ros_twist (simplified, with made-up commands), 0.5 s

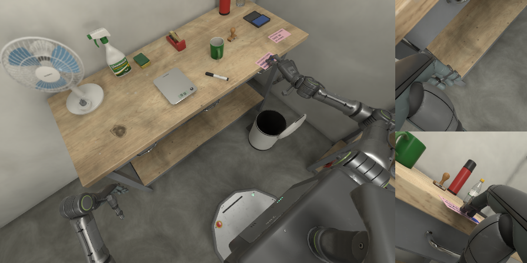R 628 -585 849, 65 -15 -75, 73 -18 66, 114, tips 18 -13 147, 27 122 149, 8 124 149, -12 48 79, -25 47 71. L 539 462 785, -45 1 -89, -84 32 43, 114, tips 18 13 147, 25 -124 148, 5 -125 149, -15 -125 145, -33 -123 122. Camera 240 163 1645, 39 -20 -90, -60 -80 -8

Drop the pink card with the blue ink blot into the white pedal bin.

right_twist: {linear: {x: 0.009, y: -0.005, z: 0.026}, angular: {x: -0.05, y: -0.14, z: -0.02}}
right_gripper: {position: 0.098}
right_thumb: {thumb_x: 0.001, thumb_y: 0.036, thumb_z: 0.001}
right_index: {index_x: 0.002, index_y: 0.008, index_z: -0.003}
right_middle: {middle_x: -0.001, middle_y: 0.004, middle_z: 0.000}
right_ring: {ring_x: 0.000, ring_y: 0.000, ring_z: 0.000}
right_little: {little_x: 0.000, little_y: 0.000, little_z: 0.000}
left_twist: {linear: {x: 0.000, y: -0.001, z: 0.000}, angular: {x: 0.00, y: 0.00, z: 0.00}}
left_gripper: {position: 0.114}
left_thumb: {thumb_x: 0.000, thumb_y: 0.000, thumb_z: 0.000}
left_index: {index_x: 0.000, index_y: 0.000, index_z: 0.000}
left_middle: {middle_x: 0.000, middle_y: 0.000, middle_z: 0.000}
left_ring: {ring_x: 0.000, ring_y: 0.000, ring_z: 0.000}
left_little: {little_x: 0.000, little_y: 0.000, little_z: 0.000}
